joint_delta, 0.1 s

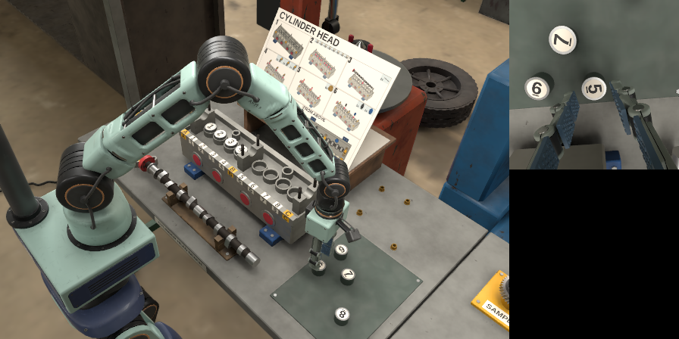R joints 32 46 -6 101 8 33 -145, 436 -298 74, 0 0 -100, -98 -20 0, 44. Torso joints 428. Base. Camera -175 -737 1120, 47 53 -71, 75 -66 0

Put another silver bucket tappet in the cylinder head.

R500504501499500497501500 B500500500
